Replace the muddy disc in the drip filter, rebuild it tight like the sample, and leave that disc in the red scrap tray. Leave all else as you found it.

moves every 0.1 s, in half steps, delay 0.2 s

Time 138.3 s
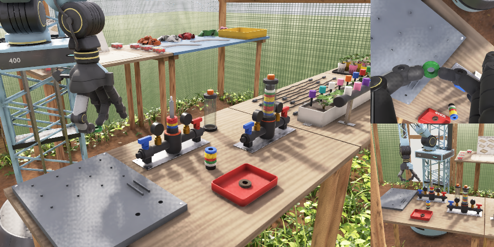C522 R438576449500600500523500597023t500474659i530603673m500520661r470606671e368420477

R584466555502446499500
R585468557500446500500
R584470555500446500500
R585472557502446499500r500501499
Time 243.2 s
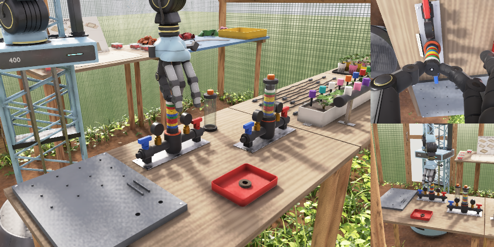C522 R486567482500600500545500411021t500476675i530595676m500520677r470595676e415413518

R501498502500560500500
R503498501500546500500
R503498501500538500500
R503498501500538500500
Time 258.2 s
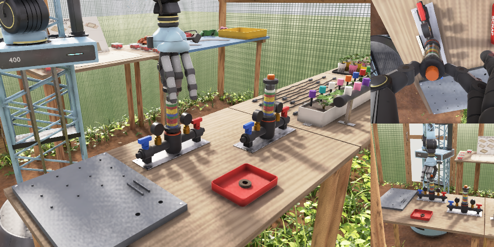C522 R487560482501600500530500405041t500467675i530595676m500531678r470595676e414410523

R497502499500600500500
R497502499501598502500
R498504501500598500500
R498504501500598500500
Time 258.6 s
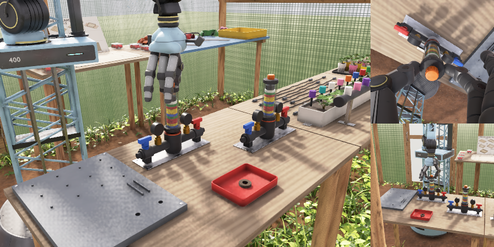C522 R486560482500600500457500409041t500467675i530595676m500531678r470595676e419411531

R498502501500598500500
R500502500501598502500
R500502500501598502500
R500502500500598500500
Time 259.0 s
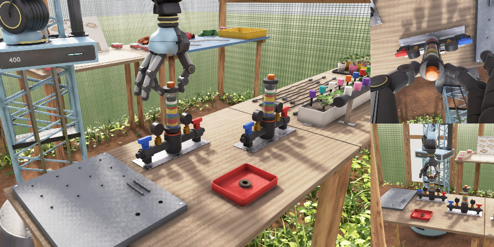C522 R486561482500600500408500462041t500467675i530595676m500531678r470595676e424412539

R498502501498594501500
R500502500498580501500
R500502500500560500500t500511497m500482495
R500502500500532500500t500502499m500495499
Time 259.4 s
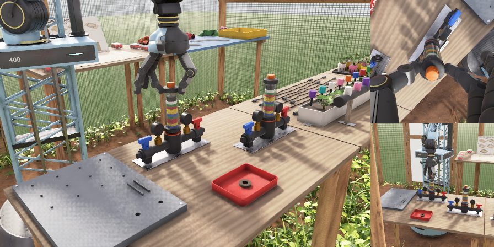C522 R486561482500600500406500533041t500467675i530595676m500531678r470595676e429415547

Rt500499500m500500501
R500502500m500501500
Rt500499500
Rt500499500m500500499
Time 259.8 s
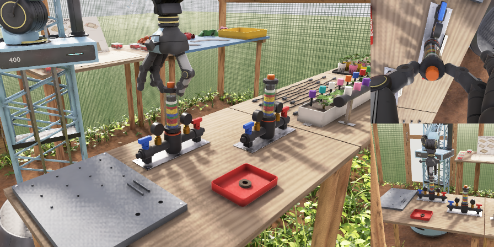C522 R486561482500600500419500558043t500465675i530595676m500532678r470595676e431416550

Rt500496500i500502499m500503500r500502499
Rt500492500i500513494m500508500r500514493
Ri500517491r500520489
Rt500496501i500519488m500504500r500519488
Ri500516489r500514490
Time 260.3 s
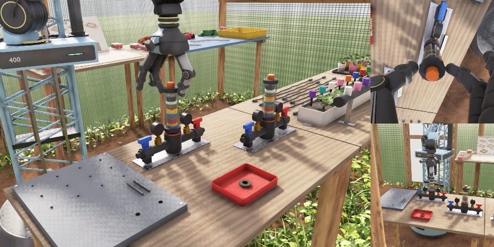C522 R486561482500600500418500558054t500460675i530603672m500538678r470603672e431416550

Ri500512491r500511492
R500500500500492500500i500507494r500507494
R500500500500470500500
R499500498500444500500i500505496r500502498
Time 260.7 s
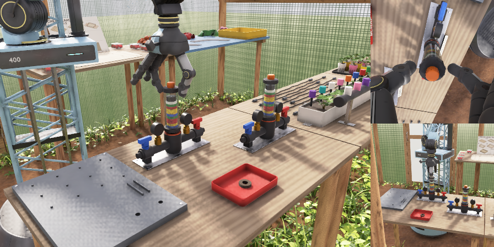C522 R486561482500600500418500557059t500457676i530622659m500540678r470622659e431416550

R499500498502422499500i500503497r500505496
R498500501502408499500i500503497
R500498500500404500500i500504496r500502498
R500498500500404500500i500503497
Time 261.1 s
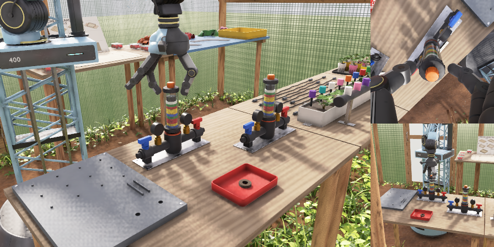C522 R486561482500600500401500513059t500458676i530621660m500540678r470623658e428415545

R500500500502404499500
R500500500502404499500
R498498501502404499500i500503497
R498500501502404499500i500503497
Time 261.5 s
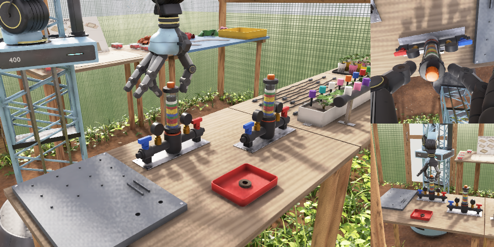C522 R486561482500600500418500443059t500458676i530619662m500540678r470624657e423412537

R500500500500404500500i500503497
R500500500500404500500i500503497
R498500501502404499500
R497500499502404499500i500505496
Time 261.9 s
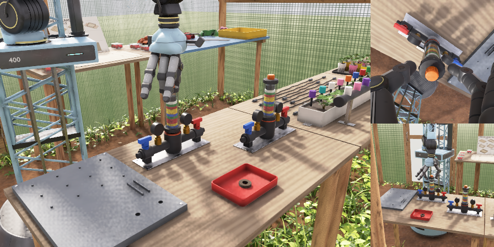C522 R487561482500600500479500402059t500458676i530617664m500540678r470624657e419411529

R499500498502404499500
R501498502500404500500i500506495
R500500500500404500500i500505496
R500500500502404499500i500504496
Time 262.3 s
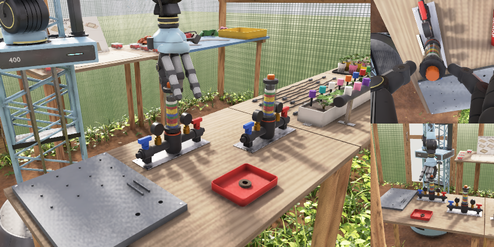C522 R486561482500600500550500413059t500458676i530620661m500540678r470624657e414411521

R499500498502404499500
R499500498500404500500
R500500500500404500500
R500500500501404502500
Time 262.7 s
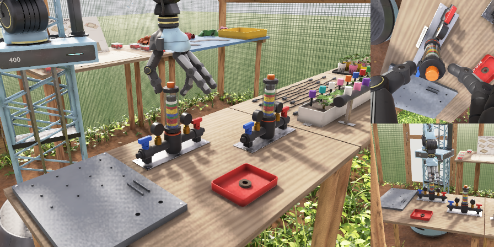C522 R486561482500600500595500470059t500458676i530624658m500540678r470624657e409411514

R500500500501404502500
R500500500502404499500
R498500501502404499500
R497500499500404500500e475516454
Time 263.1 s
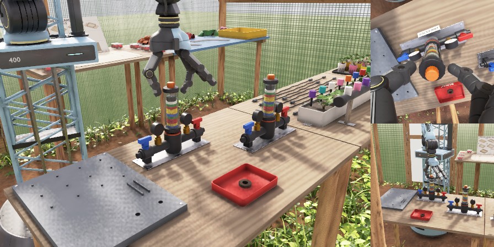C522 R487561482500600500590500543059t500458676i530624657m500540678r470624657e405413506

R500500500500404500500
R502500499502404499500
R500500500503404501500
R500500500500404500500
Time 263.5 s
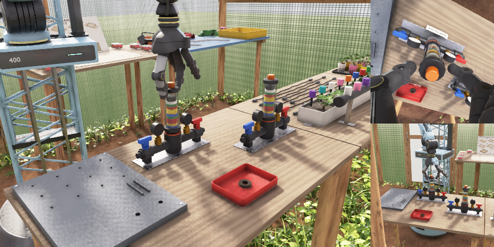C522 R486561482500600500538500593059t500458676i530624657m500540678r470624657e399416496

R500500500500404500500
R501500502500406500500
R500500500502406499500
R500500500502408499500
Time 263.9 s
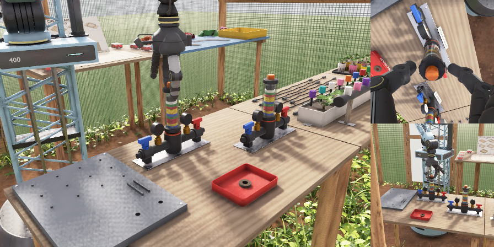C522 R487561482500600500466500594059t500458676i530624657m500540678r470624657e395421487

R498500501500408500500
R501500502500414500500t500504500m500497500
R500500500500428500500t500507500m500493500
R499502498500448500500t500510500m500490500
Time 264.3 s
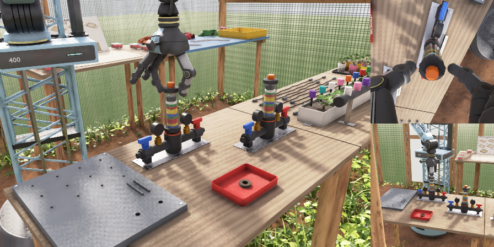C522 R487561482500600500413500549059t500458676i530624657m500540678r470624657e390427478

R498500501500476500500t500501500m500498500
Rt500506499i500498502m500493499r500498502
Rt500511497i500494505m500484496r500494505
Rt500519495i500493506m500474492r500493506
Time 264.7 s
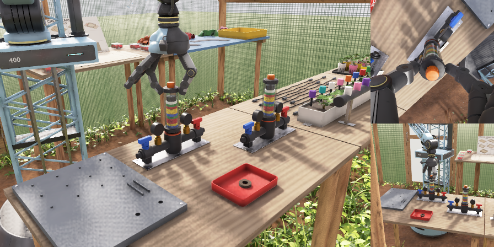C522 R487561482500600500402500519047t500464676i530624657m500534678r470624657e388430473

R500500500500512500500i500492506m500474491r500492506
R500500500500536500500t500519495i500492506m500473491r500492506
R500500500500560500500i500492506r500492506
R500500500500580500500i500492505r500492505
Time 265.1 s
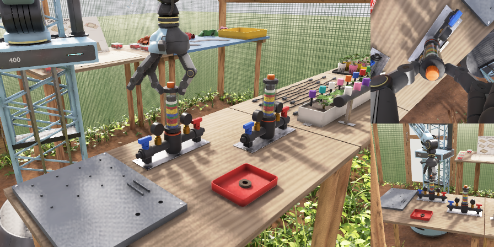C522 R487561482500600500404500527041t500466676i530616664m500531678r470616664e388430474

R500500500500590500500i500492505r500492505
R498500501500592500500i500492505r500492505
R498500501500592500500i500492505r500492505
R498500501498594501500i500492504r500493504
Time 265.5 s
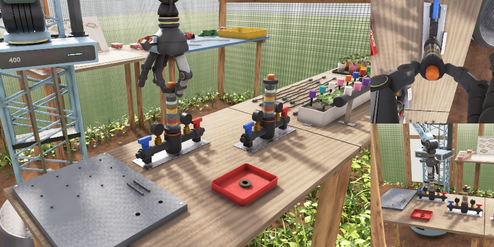C522 R487561482500600500437500577041t500467676i530606670m500531678r470606671e392425481

R498500501498596501500
R498500501500596500500
R498500501500598500500i500497501
R498500501500598500500
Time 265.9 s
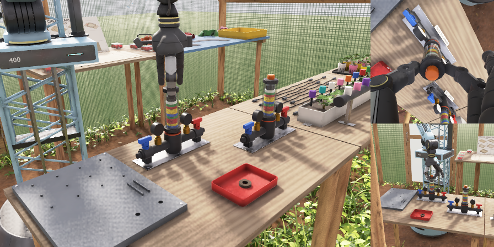C522 R487561482500600500504500600041t500467676i530597675m500531678r470599675e397419490

R499500503500596500500
R499500503500596500500
R499500503501596502500
R499500503499596503500
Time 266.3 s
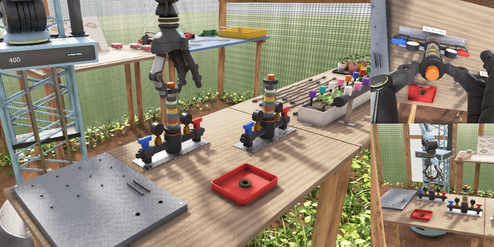C522 R487561482501600500571499571041t500467676i530595676m500531678r470599675e401415499

R499500503498596501500
R499500503500596500500
R499500503500598500500
R501500504498598501500
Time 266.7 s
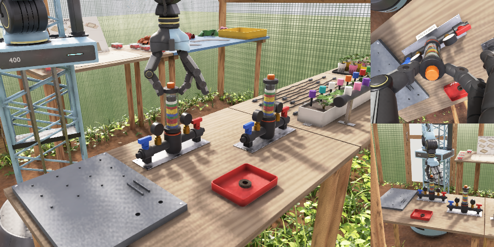C522 R487561482500600500600500505041t500467676i530595676m500531678r470599675e406413508

R501498504498596501500
R499500503500596500500
R502500503500596500500
R502498503500596500500
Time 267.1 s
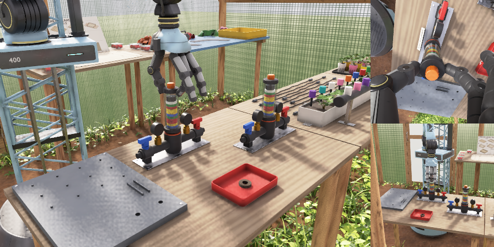C522 R486561482500600500577500436041t500467676i530595676m500531678r470599675e411411516

R502498503500596500500
R502500503500596500500
R502500503498596501500
R501498502498596501500
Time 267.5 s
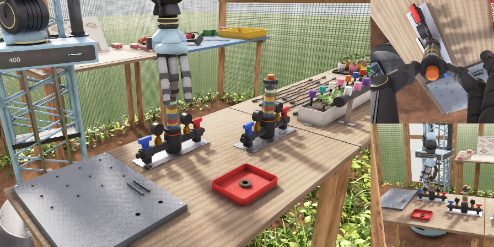C522 R486561482500600500513500401041t500467676i530595676m500531678r470599675e415411524

R503498501500598500500
R503500501500598500500
R503500501500596500500e520506530
R501498502500596500500
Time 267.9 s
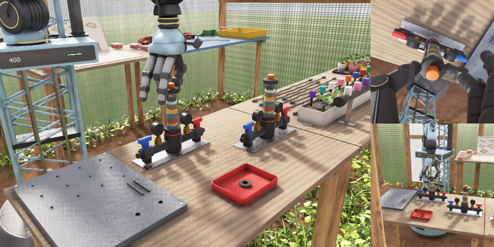C522 R486561482500600500442500418041t500467676i530595676m500531678r470599675e420411532

R500498500500596500500
R501498502500596500500
R501498502500596500500
R500498500500596500500
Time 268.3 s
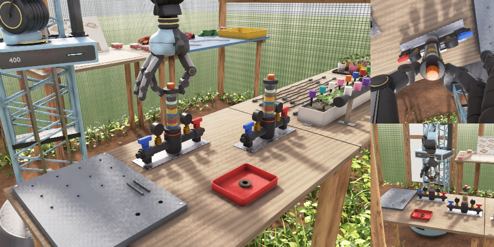C522 R486561482500600500402500478041t500467676i530595676m500532678r470599675e424413539

R500498500498588501500
R500498500498572501500t500517495m500474492r500499500
R500498500500546500500t500508498m500487497
R500498500500520500500t500499500m500499500r500501500
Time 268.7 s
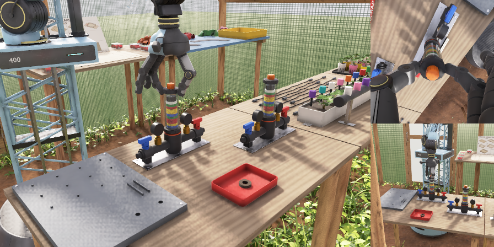C522 R487562482500600500411500545041t500467676i530595676m500531678r470598675e430415547

Rm500501500r500501500
hold
Rt500499500
Rm500501500
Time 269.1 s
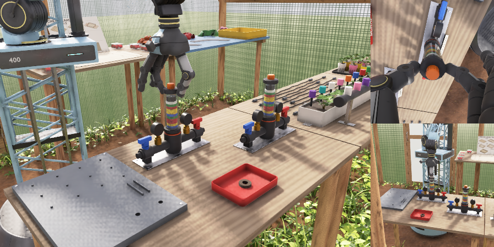C522 R487561482500600500419500558045t500465676i530595676m500534679r470599675e431417550

Rt500494500i500504498m500504500r500503498
Rt500491499i500515492m500508499r500513492
Rt500493500i500517491m500505500r500519487
Rt500497500i500516490r500519487
Ri500514490r500513490
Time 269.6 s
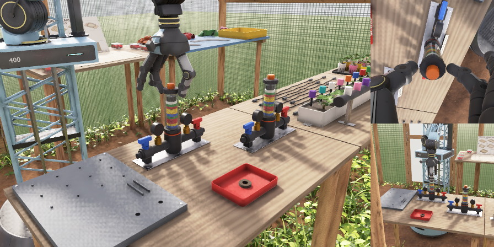C522 R487561482500600500418500558057t500459676i530604671m500539678r470606671e431417550

Ri500512491r500507494
R498500501500484500500i500509493r500503497
R498500501500458500500r500505496
R500500500502434499500
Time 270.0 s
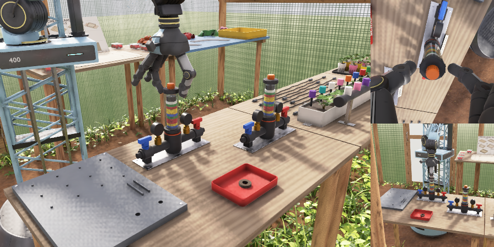C522 R487561482500600500418500557060t500458676i530622659m500540678r470620661e431417550

R500500500502414499500
R499500498500406500500
R499498498500404500500
R500498500500404500500
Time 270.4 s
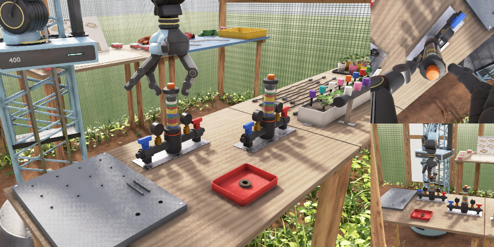C522 R487562482500600500400500505060t500458676i530624657m500540678r470625657e428414544

R500500500502404499500
R498500501502404499500
R499500498500404500500
R500500500500404500500
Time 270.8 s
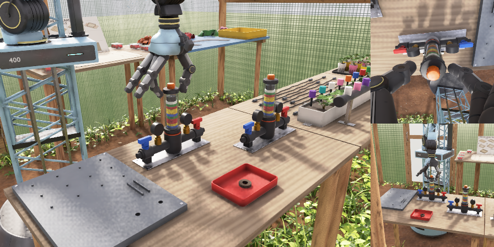C522 R487562482500600500423500437060t500458676i530624657m500540678r470625657e423412536

R501500502502404499500
R498500501502404499500
R497500499502404499500
R500500500500404500500
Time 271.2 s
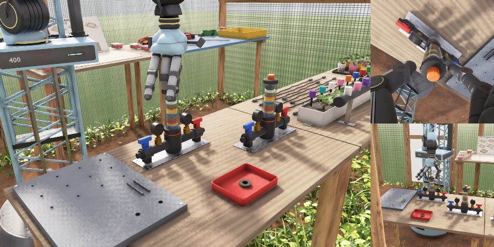C522 R487562482500600500486500401059t500458676i530624657m500540678r470625657e418411528

R499500498500404500500
R500498500502404499500
R499500498502404499500
R499500498500404500500
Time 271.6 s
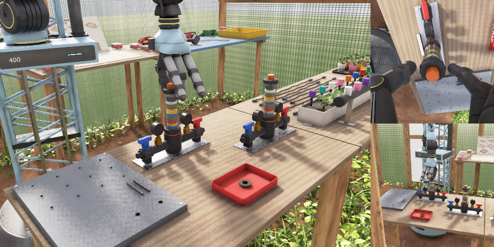C522 R487562482500600500549500413059t500458676i530624657m500540678r470625657e414411521

R498500501501404502500
R498500501501404502500
R499500498502404499500
R500500500502404499500
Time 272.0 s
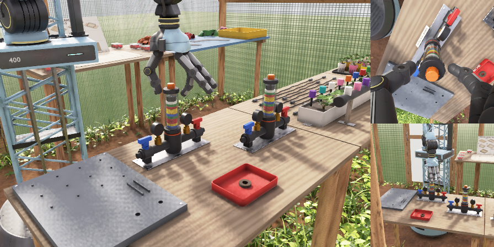C522 R487561482500600500597500477059t500458676i530624657m500540678r470625657e409412513

R500500500500404500500
R500500500500404500500
R500500500502404499500
R499500498503404501500
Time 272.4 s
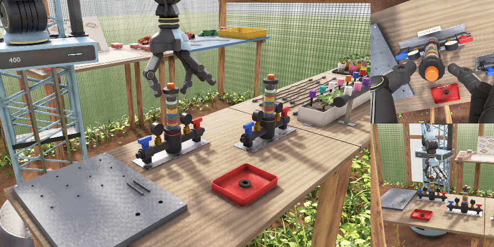C522 R487561482500600500587500549059t500458676i530624657m500540678r470625657e404414504

R500500500500404500500
R500502500500404500500
R498500501500404500500
R500500500502404499500
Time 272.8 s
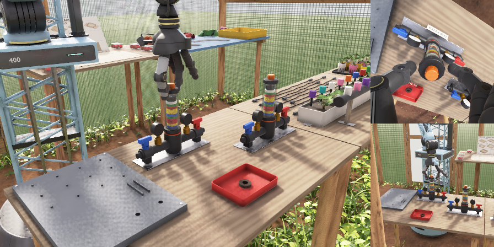C522 R487561482500600500531500595059t500458676i530624657m500540678r470625657e400417495

R500500500502404499500e475528452
R500500500500406500500
R500500500500408500500
R501500502500408500500
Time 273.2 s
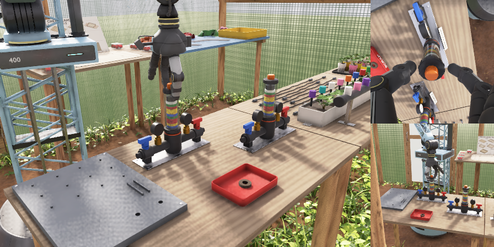C522 R487561482500600500459500591059t500458676i530624657m500540678r470625657e395422486

R500500500500410500500t500501500m500498500
R499502498501420502500t500505500m500495500
R500500500501434502500t500508500m500492500
R500500500502458499500t500511500m500490500
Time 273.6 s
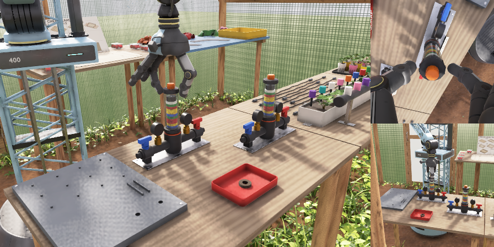C522 R487561482500600500410500544058t500458676i530624657m500539678r470625657e390427477

Rt500506500m500494500
Rt500506500m500500499
Rt500506498i500499500m500491497r500498502
R500500500500502500500t500512496i500496503m500479494r500495504
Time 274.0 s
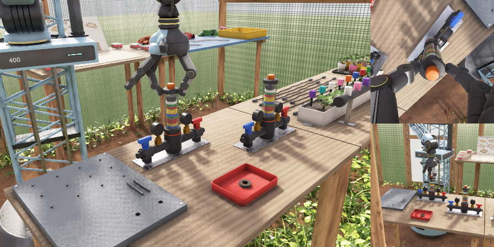C522 R487561482500600500402500519045t500465676i530624657m500533679r470625657e388431473

R498500501500522500500t500520493i500493506m500466488r500493506
R498500501500548500500t500527490i500492506m500459482r500493506
R500498500498570501500i500492506m500460483r500492506
R500498500498584501500t500527490i500492506m500459483r500492506e516476532
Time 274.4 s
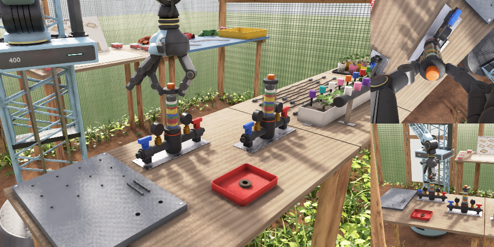C522 R487562482500600500405500531041t500467676i530619661m500531678r470620661e389430474

R500498500500590500500i500492505r500492506
R498498501500592500500i500492505r500492505
R498498501498594501500i500492505
R498498501498594501500i500492505r500497502
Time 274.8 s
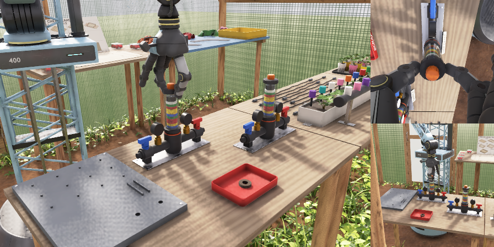C522 R487562482500600500442500582041t500467676i530609669m500531678r470611668e392425480

R498498501500594500500i500492504m500460483r500495503
R498498501500596500500
R498498501500596500500i500495502r500498501
R498498501500594500500i500496502r500499500
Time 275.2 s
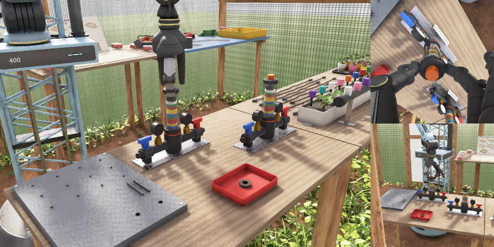C522 R487562482500600500511500599041t500467676i530599674m500531678r470604673e397420490

R498498504498594501500
R498498504498596501500r500498501
R498498504500598500500r500496502
R499498503500598500500
